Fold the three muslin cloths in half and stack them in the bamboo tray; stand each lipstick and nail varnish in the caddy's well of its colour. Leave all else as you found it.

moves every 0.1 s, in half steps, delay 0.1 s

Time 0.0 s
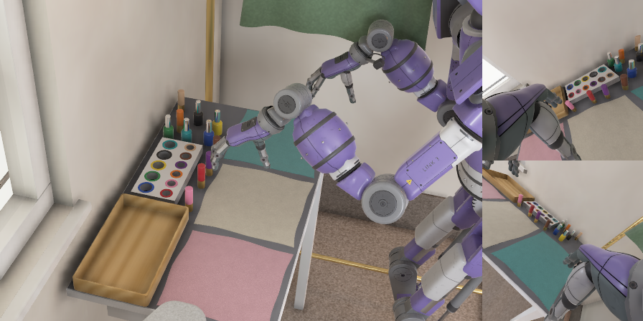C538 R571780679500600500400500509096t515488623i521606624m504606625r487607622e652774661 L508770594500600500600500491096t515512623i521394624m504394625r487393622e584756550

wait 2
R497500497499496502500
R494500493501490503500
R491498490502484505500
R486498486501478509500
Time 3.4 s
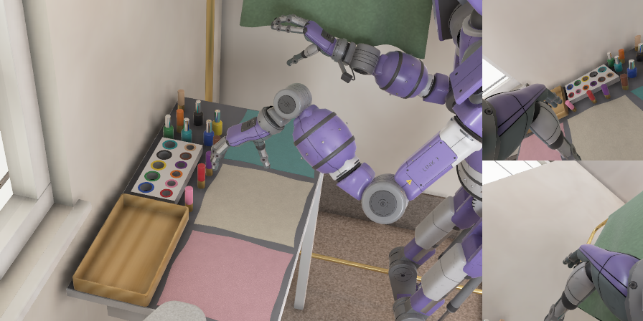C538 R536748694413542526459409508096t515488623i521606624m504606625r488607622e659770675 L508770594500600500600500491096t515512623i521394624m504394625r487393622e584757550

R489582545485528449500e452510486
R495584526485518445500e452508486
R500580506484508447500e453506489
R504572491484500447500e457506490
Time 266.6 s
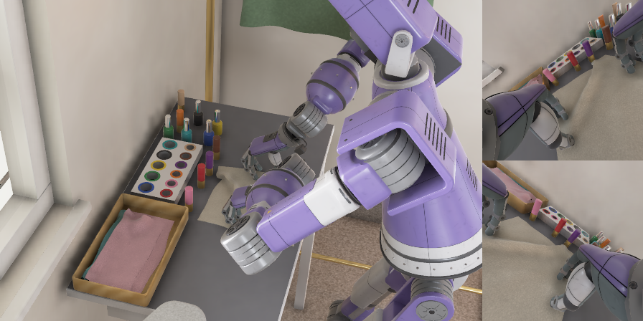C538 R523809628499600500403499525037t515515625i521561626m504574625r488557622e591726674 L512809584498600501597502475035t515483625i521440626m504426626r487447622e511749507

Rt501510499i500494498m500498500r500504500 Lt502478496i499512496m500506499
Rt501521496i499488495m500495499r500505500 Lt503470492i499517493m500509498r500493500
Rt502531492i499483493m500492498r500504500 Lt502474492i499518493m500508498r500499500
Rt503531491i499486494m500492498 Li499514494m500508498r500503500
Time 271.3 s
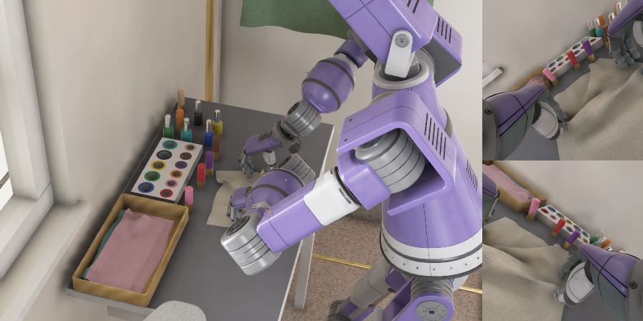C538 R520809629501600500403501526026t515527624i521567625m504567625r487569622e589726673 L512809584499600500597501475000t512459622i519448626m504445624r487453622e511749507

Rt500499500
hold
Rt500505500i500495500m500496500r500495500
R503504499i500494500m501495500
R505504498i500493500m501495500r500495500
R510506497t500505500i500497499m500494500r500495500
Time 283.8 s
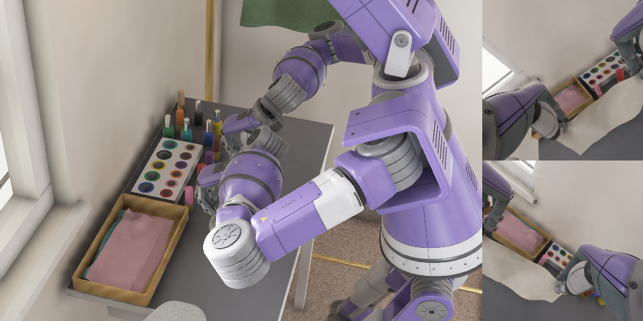C538 R504774602501600500404500526000t515538626i520551626m504552627r487547622e561730664 L493773560500600500597500475000t512459622i519448626m504445624r487453622e504728479

R481500461e460510470 L481500459
R480500462e462506471 L481498461
R480498462 L480498462
R480500462 L479500464
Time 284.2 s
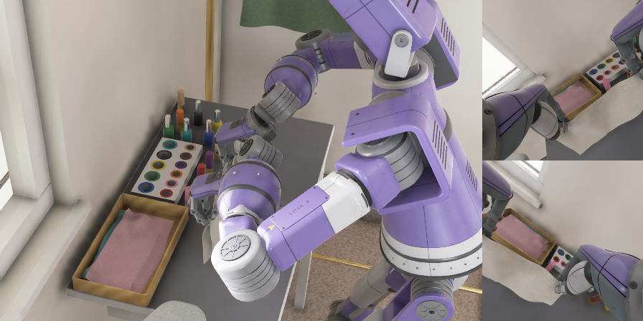C538 R501774595501600500404501526000t515538626i520551626m504552627r487547622e553732658 L490773552500600500597500475000t512459622i519448626m504445624r487453622e508725469

R479500464499500502500 L479502464
R479500466 L479502466
R476502467 L476500467
R473502469 L473500469
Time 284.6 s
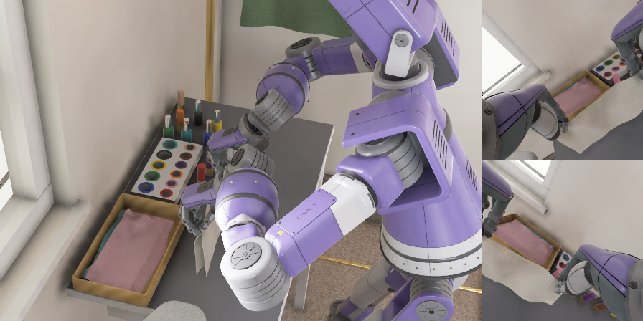C538 R496774587500600500404500526000t515538626i520551626m504552627r487547622e547734651 L485773544500600500597500475000t512459622i519448626m504445624r487453622e511722462

R473502469 L472502468
R473502469 L472502468e514478473
R473502470 L473502469
R471502470e473494470 L473502470
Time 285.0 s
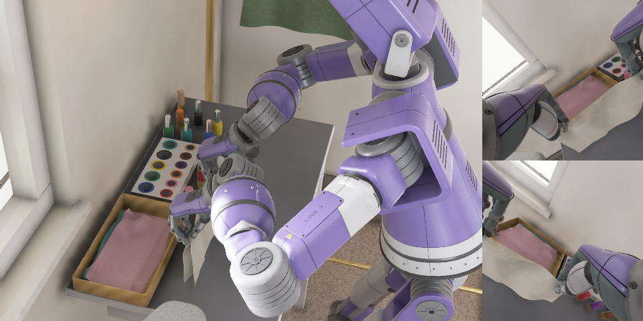C538 R492774581500600500404500526000t515538626i520551626m504552627r487547622e542736644 L481774538500600500597500475000t512459622i519448626m504445624r487453622e515718456

R471502470 L470502472
R473502475 L471502474
R478502479 L476502478
R484500485 L485502484
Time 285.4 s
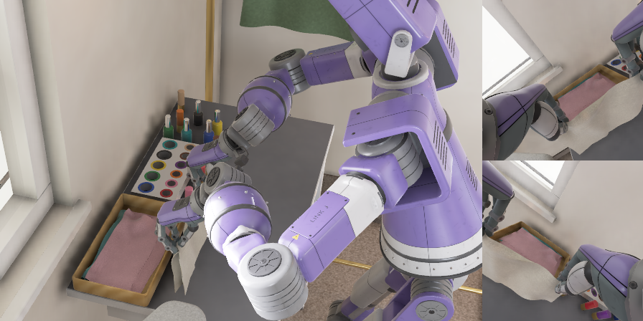C538 R485775574500600500404500526000t515538626i520551626m504552627r487547622e537735638 L474774532500600500597500474000t512459622i519448626m504445624r487453622e518715452

R489500489 L491502490
R493500495 L495500496
hold
hold
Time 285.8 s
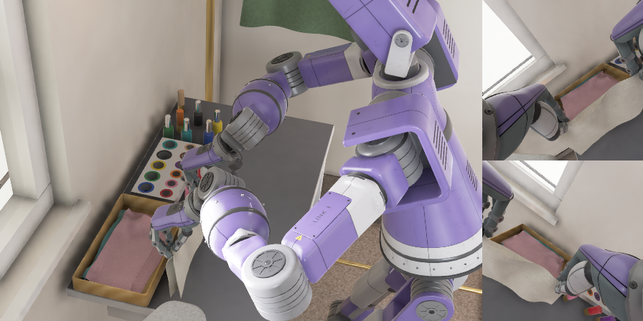C538 R483775572500600500404500526000t515538626i520551626m504552627r487547622e535735635 L472774529500600500597500474000t512459622i519448626m504445624r487453622e519714451

hold
hold
hold
hold
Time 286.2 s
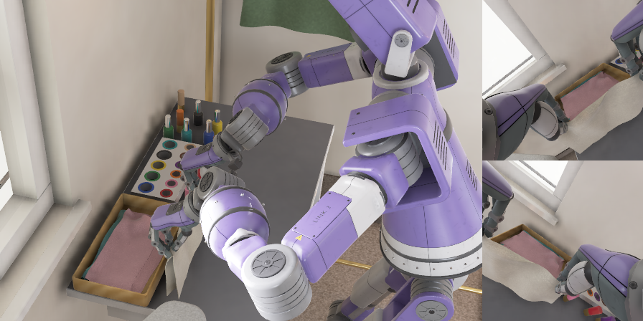C538 R483775572500600500404500526000t515538626i520551626m504552627r487547622e535735635 L472774529500600500597500475000t512459622i519448626m504445624r487453622e519714451

hold
hold
hold
hold
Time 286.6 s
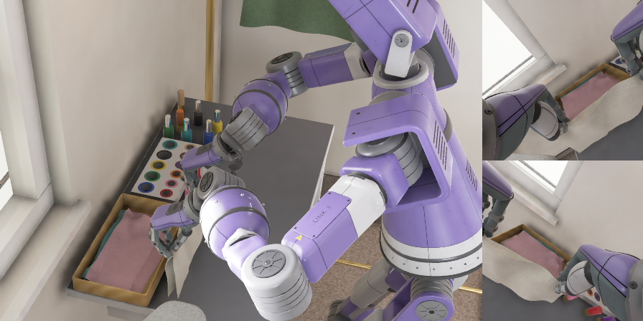C538 R483775572500600500404500526000t515538626i520551626m504552627r487547622e535735635 L472774529500600500597500475000t512459622i519448626m504445624r487453622e519714451

hold
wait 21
R499506502 L498508499
R499514502 L496516499
R497522503 L492524499
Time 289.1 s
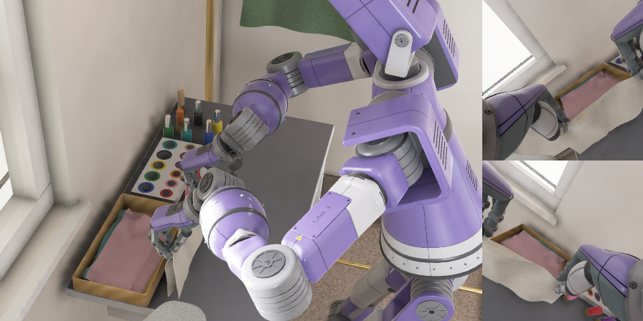C538 R483776572500600500404500526000t515538626i520551626m504552627r487547622e535735635 L471775529500600500597500475000t512459622i519448626m504445624r487453622e519715451

R494526504 L489528500502500501500
R489528507502498501500 L486530503
R485528507 L481528504
R478526507501500503500 L476526506500500504500
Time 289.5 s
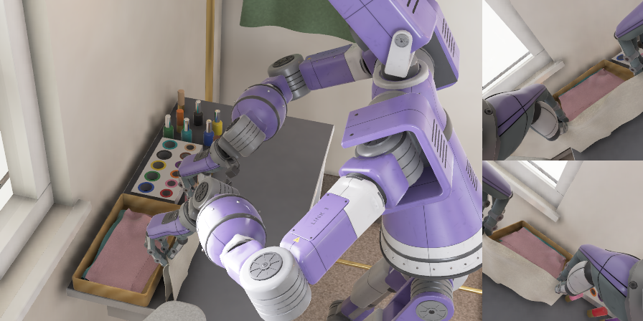C538 R481781573500600501403499525000t515538626i520551626m504552627r487547622e536737635 L469781529500600500597500475000t512459622i519448626m504445624r487453622e518717452

R474522507500500506500 L474524507502500507500
R469520508502500507500 L470522510502500507500
R467520509502500507500 L467518509502500507500
R465520508502500507500e495498496 L464518510503500508500e488508515
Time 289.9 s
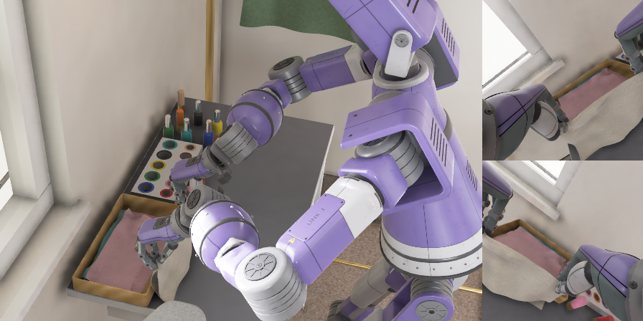C538 R475786574496600501403496526000t515538626i520551626m504552627r487547622e537738635 L463786531496600501597504475000t512459622i519448626m504445624r487453622e517720455

R466520511502500507500 L465520508503500508500
R467518509501500509500 L467518509502500507500
R469518509501500509500 L469518509502500507500
R469518509502500507500 L467518509502500507500
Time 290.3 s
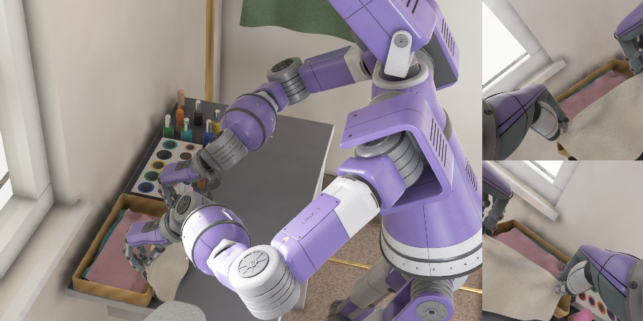C538 R468790576491600502404491526000t515538626i520551626m504552627r487547622e536738634 L456790533491600503596509475000t512459622i519448626m504445624r487453622e515722458

R467516509503500508500 L467518509502500507500
R467516509502500507500 L467518509502500507500
R467518509502500507500 L467516509502500507500
R466518511502500507500 L467516509502500507500
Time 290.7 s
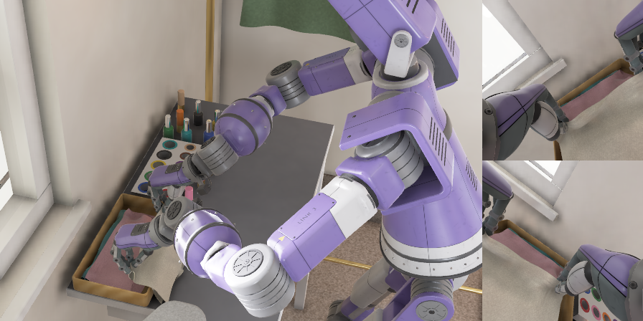C538 R462793578487599504404486525000t515538626i520551626m504552627r487547622e536739631 L449793534487599504596514475000t512459622i519448626m504445624r487453622e513725462

R469516509502500507500e492496488 L467516509502500507500
R467516509 L467516509502500507500
R467514509500500504500 L467514509
R466514511500500504500 L466516511500500504500
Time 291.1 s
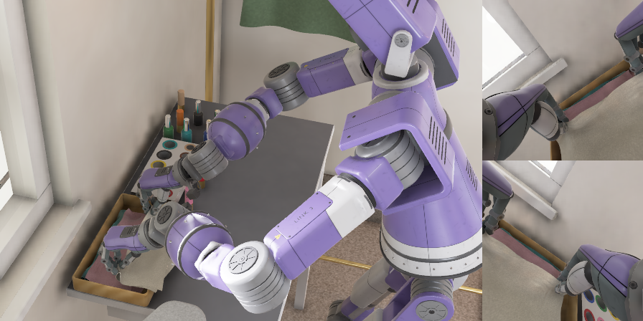C538 R453797580483598505405482525000t515538626i520551626m504552627r487547622e534739629 L441797537482598505595519475000t512459622i519448626m504445624r487453622e511728466

R466514511500500504500 L464514510
R464514510 L466516511501500503500
R467514509501500503500 L467514509501500503500e486504527
R469514508 L471514508
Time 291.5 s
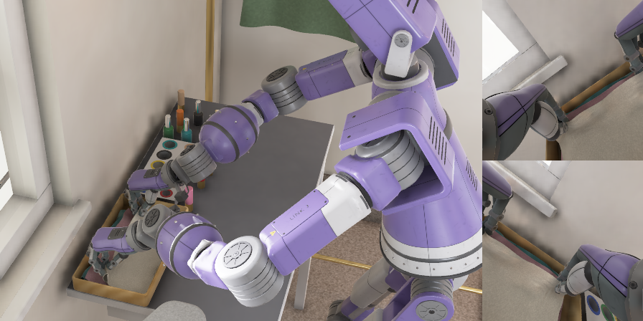C538 R446800582481598505405480525000t515538626i520551626m504552627r487547622e533739625 L434800539480598505595520475000t512459622i519448626m504445624r487453622e509731472

R476514506 L476512506
R483512504 L483512504
R490508505 L489510502
hold
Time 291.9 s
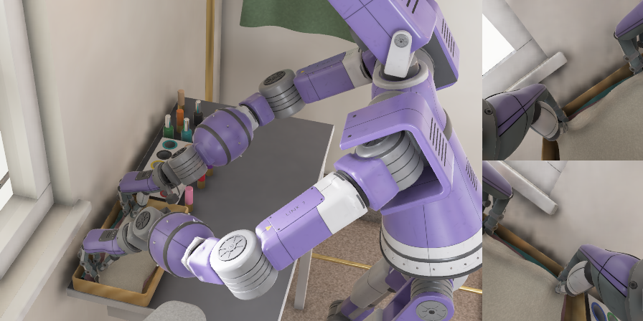C538 R442803583480598506405480525000t515538626i520551626m504552627r487547622e531739621 L430802540480598505594521475000t512459622i519448626m504445624r487453622e507732477

R498502499
hold
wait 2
Rt502522492i500489495m501493496r500502500 Lt504490497i501514495m500499500r500499500
Rt501508496i501500499m500503498r499511501 Lt503501500i502502499m500493501r500492500
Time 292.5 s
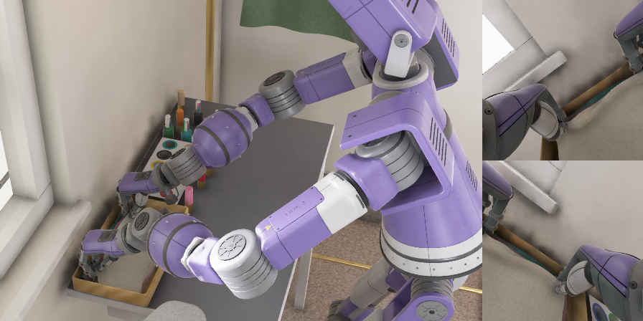C538 R441803583480598506405479525000t515538626i520551626m504552627r487547622e531739620 L429803540480598505594521475000t512459622i519448626m504445624r487453622e507732477

Rt500489499i501515500m500516499r499520501 Lt502515502i502486501m500486502r499480502
Rt500480499i500519500m500520500r500525500 Lt502521502i500481500m500486501r500473501
Rt500478500i500523500m500515499 Lt501519502i500478500m500487501r501481500
Rt500488499i500512499m500510499r501510499 Lt500510500i500485499m500492500r501491498
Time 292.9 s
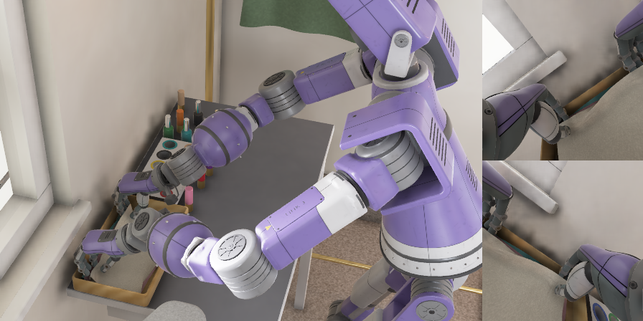C538 R441803583480598506405479525010t515535624i521559626m504561626r486561623e531739620 L429803540480598505594521475013t514467624i521443627m504435625r486439623e507732477

Rt500496500 Li500493499r501497499
Rm500504501 Lm500495500
Rm500503501 Lm500496501r500499500
Rm500503501 Lm500496501
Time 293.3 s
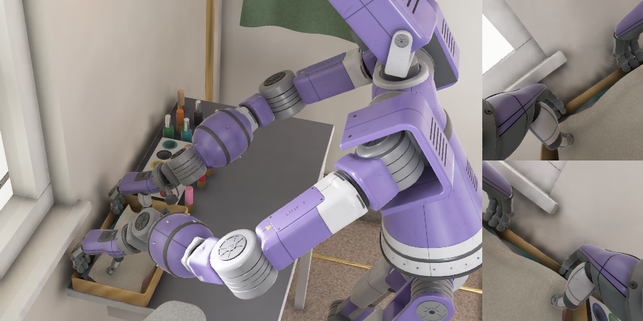C538 R441803583480598506405479525041t515518624i521575625m504573625r487575622e531739620 L429803540480598505594521475040t515481624i521425625m504427625r488425622e507732477

Lm500496501
R500500500m501503501 L500500500m500496501
R502496501 L500496500
R503492499m500503500 L503492499
R503488499 L503488499
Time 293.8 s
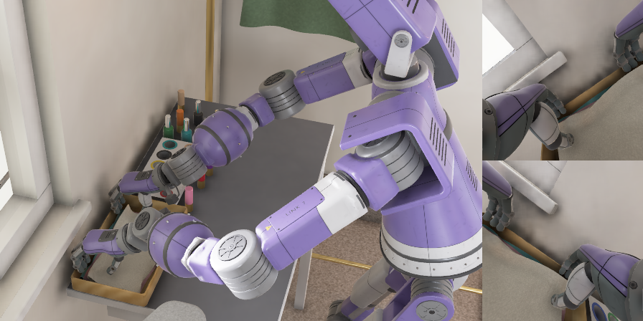C538 R442803584480598506405479525043t515518625i521575625m505576626r487575622e531739620 L429802540480598505594521475043t515481624i521425625m504423626r488424622e507732477

R503480497499500497500m500499500 L504482500499500497500m500501500
R505474498498500495500m500498500 L504474500500500496500m500503499
R507468498498500493500e492480514 L508468497498500493500
R513466499499500491500e493478519 L512464496497500490500
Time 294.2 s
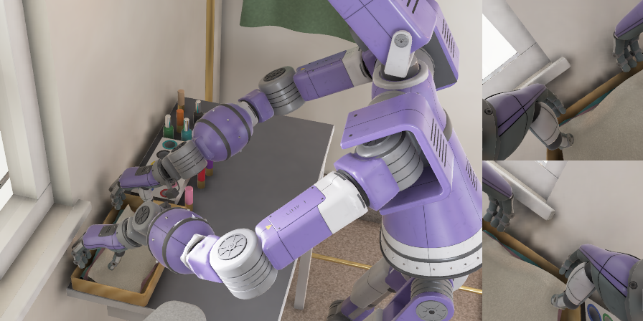C538 R443798583482598505405482525042t515518625i521575625m504576626r487575622e531738622 L430798539481598505595519475042t515481624i521425625m504424625r488424622e506730475

R521462495497500490500 L521462495497500490500
R531464491497500490500 L531464491497500490500
R543462488497500490500 L543464488497500490500
R553468484497500490500 L552466486497500490500e509472465
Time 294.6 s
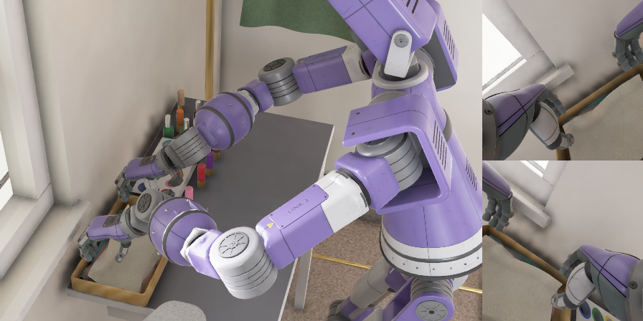C538 R447792582488599504404487526042t515518625i521575625m504576626r487575622e530735627 L435791538487599503596513475042t515482624i521425625m504425625r488424622e506725471

R564472484498500489500 L564472484497500490500e515472461
R570476479497500490500 L572476480497500490500
R577480478498500493500e513500522 L577482478499500491500
R579488479498500493500 L579488477498500493500
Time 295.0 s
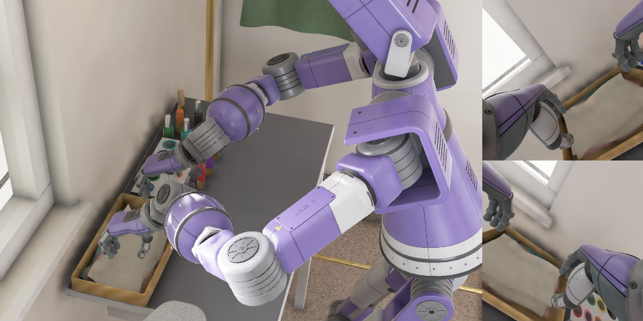C538 R462785578494600501404494526042t515518625i521575625m504575626r487575622e533734632 L450785534494600501596506474042t515482624i521425625m504425625r488424622e509720463

R574492479498500493500 L574492481498500493500
R567496481498500493500 L567496482498500493500
R558500483498500493500 L557500485
R543500488 L544500487500500496500
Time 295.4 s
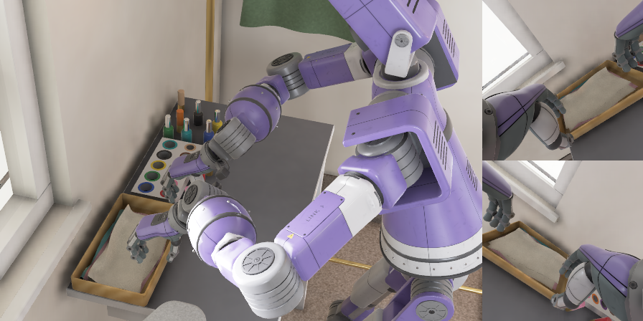C538 R477783574498600500403498525042t515518625i521575625m504575626r487575622e536736635 L465783530498600501597502474042t515482624i521425625m504425625r488424622e515717455

R531502492 L529500492
R517502496e499498502 L517500496
R508502497
hold
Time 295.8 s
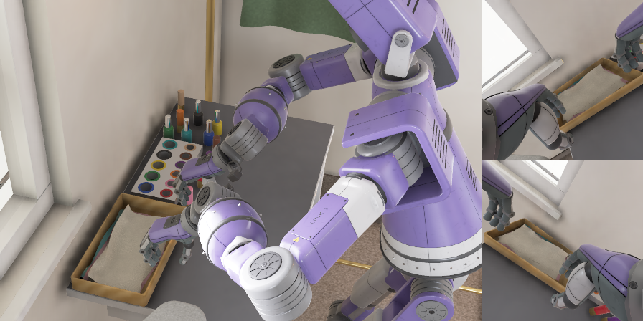C538 R482783572500600500403500526042t515518625i521575625m504575626r487575622e537737636 L470783529499600501597501474042t515482624i521425625m504425625r488424622e518717452

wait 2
Ri500501501
Rt500495501i500507502m500503500r500497499
Rt500484501i501517502m500513501r501482490
Rt500476500i502522500m501523501r502469471
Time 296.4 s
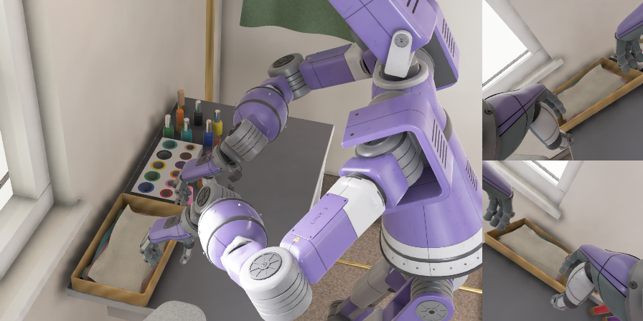C538 R483783572500600500403500526048t515515625i521580627m504577626r487573621e537737636 L470783529500600501597501474042t515482624i521425625m504425625r488424622e518717452

Rt500476498i502519498m502526500r503469457
Rt500484497i502513497m502518498r502485457
Ri501507498r501496474
Rt500497499r500501490
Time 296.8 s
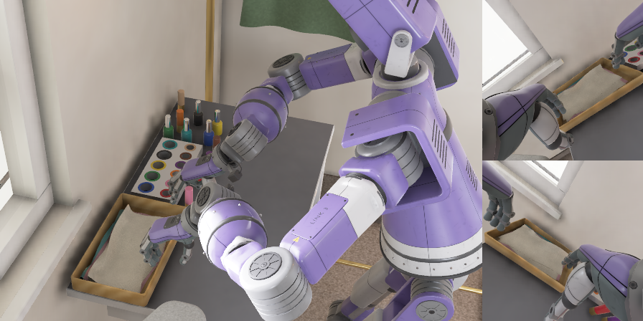C538 R483783572500600500403500526096t515489623i524603625m506605626r490540572e537737636 L470783529500600501597501474042t515482624i521425625m504425625r488424622e518717452

Rm500501500r500500497
R499500502t500504501i500492501m500495500
R497500507t500510501i500486501m500489500
R495500513t500514501i500486500m500488500
R495500519t500513500i500489500m500487500
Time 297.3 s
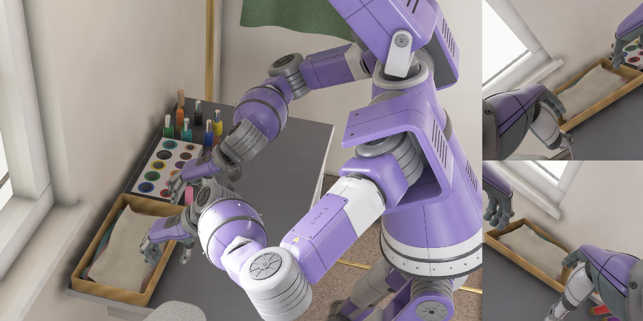C538 R482783573500600500403500526092t515492624i524597626m506601625r490540566e537737636 L470783529500600501597501474042t515482624i521425625m504425625r488424622e518717452

R493500523t500512500i500488500m500488500
R492502527t500513500i500487500m500488500
R491502529t500514500i500488500m500488500
R492504531t500511500i500495500m500489500
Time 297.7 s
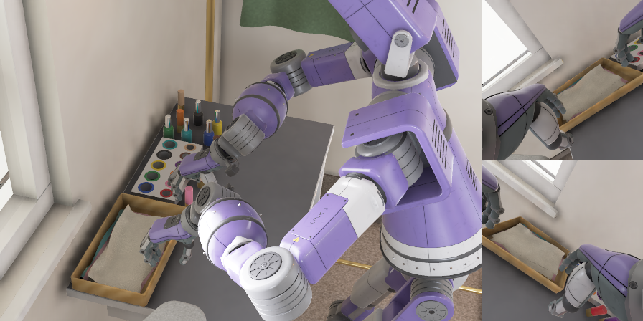C538 R481783577500600500403500526059t515509624i524581625m506585625r490540566e538736640 L470783529500600501597501474042t515482624i521425625m504425625r488424622e518717452

R493504529t500503500i500497500m500495500
R493504529t500502500m500497500
R493504529i500497500
R493506529t500499500i500499500
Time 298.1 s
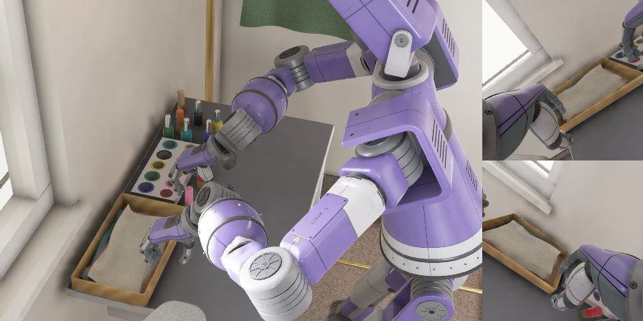C538 R479784584500600500403500526042t515518624i524575625m506576625r490540566e541735644 L470783529500600501597501474042t515482624i521425625m504425625r488424622e518717452

R495506530t500501500i500499500m500499500
R496508528i500501500
R496508528e508490518
R496510528
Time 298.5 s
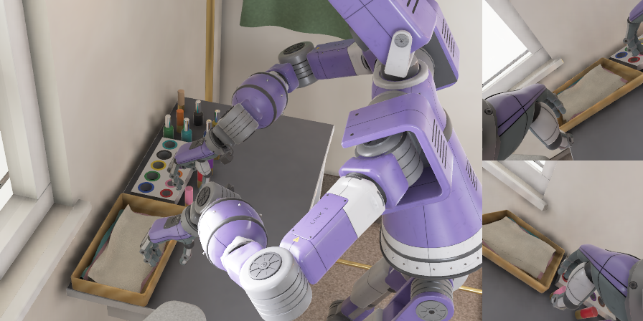C538 R478785590500600500403500526040t515519624i524573625m506574625r490540566e544735647 L470783529500600501597501474042t515482624i521425625m504425625r488424622e518717452

R496510528
R497512525
R499510519
R499508515
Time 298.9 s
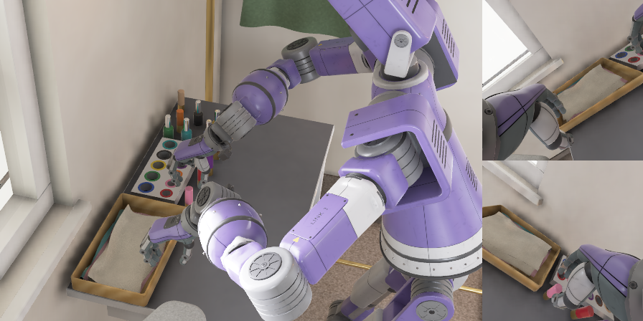C538 R477787595500600500403500526040t515519624i524574625m506574625r490540566e546734651 L470783529500600501597501474042t515482624i521425625m504425625r488424622e518717452

R499504508
hold
hold
hold
R500504500t500504500i500496500m500496500
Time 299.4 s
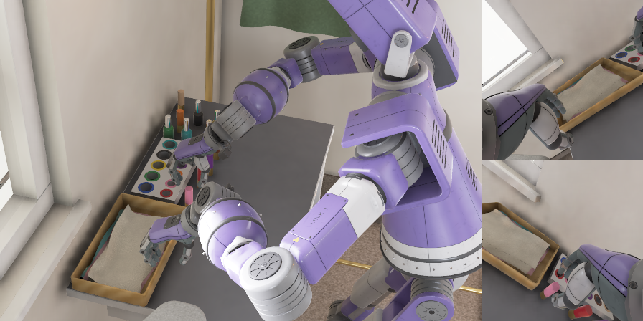C538 R477789597500600500403500526040t515519624i524574625m506574625r490540566e547734652 L470783529500600501597501474042t515482624i521425625m504425625r488424622e518717452

R500510500t500505500i500495500m500495500
R500516500
R500520500t500503500m500499500
R500522500t500507498i500497499m500497499r500501498
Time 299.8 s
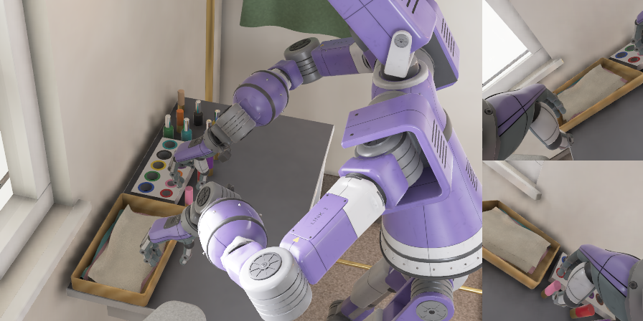C538 R477791597500600500403500526031t515524624i524569625m506569625r490540566e547735651 L470783529500600501597501474042t515482624i521425625m504425625r488424622e518717452

R500526500t500501500i500499500m500499500r500501500
R501524498i500501500r500500501
R501520498m500501501
R498514499i500501500
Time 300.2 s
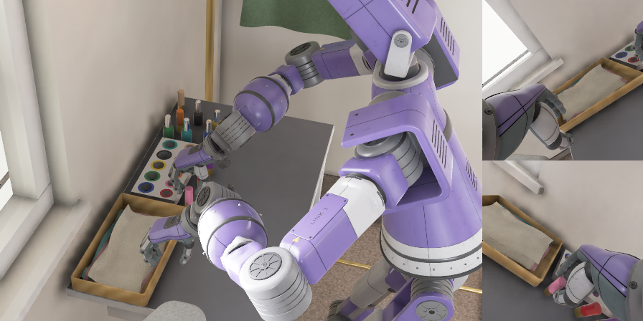C538 R477796597500600500403500526028t515525624i524569625m506568625r490541566e548737650 L470783529500600501597501474042t515482624i521425625m504425625r488424622e518717452

R500512500
R500506500
hold
hold
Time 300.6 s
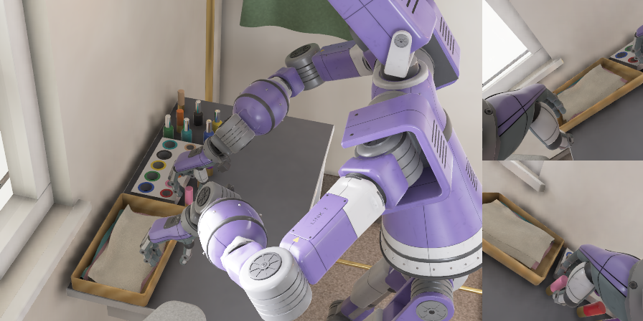C538 R477798597500600500403500526029t515525624i524569625m506569626r490540566e548738650 L470783529500600501597501474042t515482624i521425625m504425625r488424622e518717452

Rt500505500i500496500m500495500
hold
Rt500505500i500496500m500494500
Rt500504500i500496500m500494500
Rt500504500i500496500m500494500
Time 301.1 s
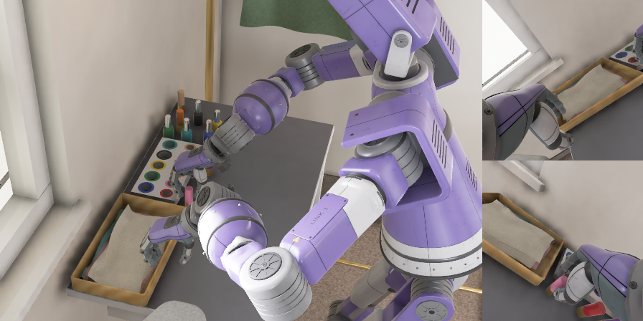C538 R477798597500600500403500526020t515530624i524565625m506564626r490540566e548738650 L470783529500600501597501474042t515482624i521425625m504425625r488424622e518717452

Rt500504500i500496500m500494500
Rt500499500i500495500m500499499
Ri500495500
Rt500504499i499500500m500497499
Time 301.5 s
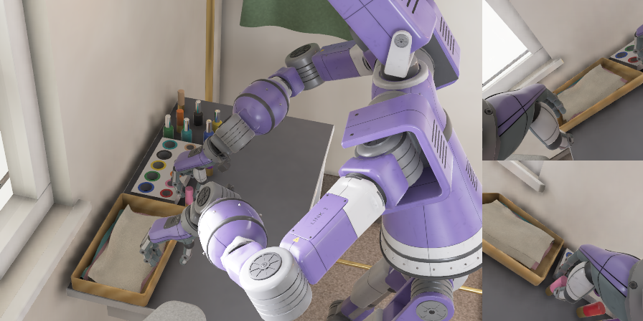C538 R477798597500600500403500526015t515530625i524560626m506559626r490540566e548738650 L470783529500600501597501474042t515482624i521425625m504425625r488424622e518717452

Rt501511498i499500499m500495499r500500498
Rt501510498r500500497
Ri500497499m500495498
Rt500508498r500500497
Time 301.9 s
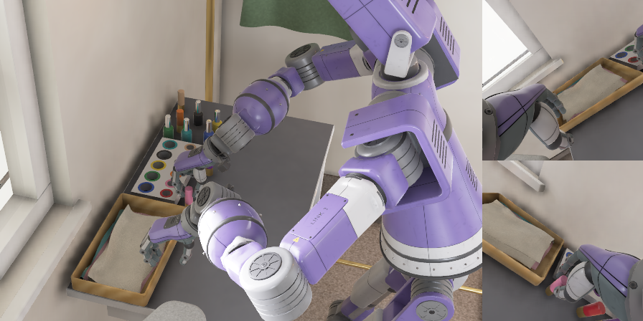C538 R477798597500600500403500526013t516532625i523562625m506559626r490540564e548738650 L470783529500600501597501474042t515482624i521425625m504425625r488424622e518717452

Rm500494498r500500497
hold
Rr500500497
hold
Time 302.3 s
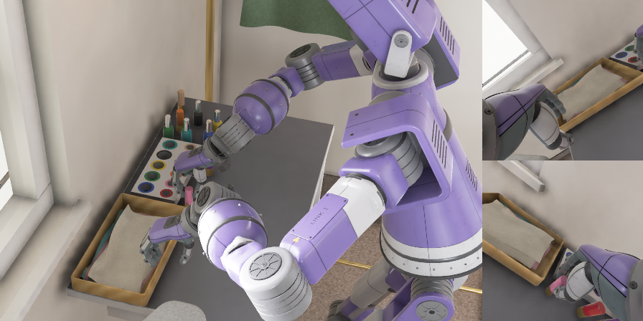C538 R477798597500600500403500526013t516532625i524561625m507559626r490540561e548738650 L470783529500600501597501474042t515482624i521425625m504425625r488424622e518717452

R500498500t500509497i499496499m499494497r500501497
R500492500
R500482500r500501498
R500476500r500501498
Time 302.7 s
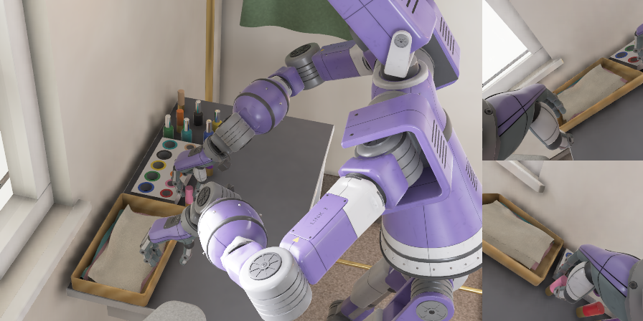C538 R477797597500600500403500526012t516532625i524561625m506558626r490541558e548738650 L470783529500600501597501474042t515482624i521425625m504425625r488424622e518717452

R499472502t500510498e493482506
R497470503499502497500r500501499
R493470508
R488472515
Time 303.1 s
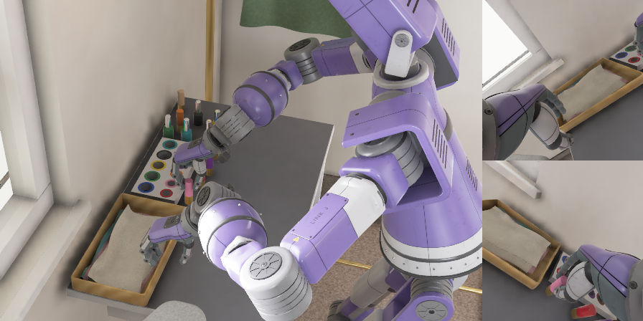C538 R477791598501600500404501526012t516532625i524561625m506558626r490542556e547734651 L470783529500600501597501474042t515482624i521425625m504425625r488424622e518717452

R483474523 L502500501
R482484525
R481492527
R481496527
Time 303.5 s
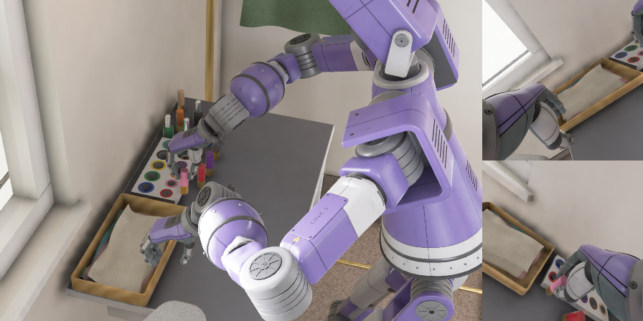C538 R473787602501600500404501527012t516532625i524561625m506558626r490543556e547732653 L470783529500600501597501474042t515482624i521425625m504425625r488424622e518717452

R480496529
R480498529t499510497
R480500529
R481504527
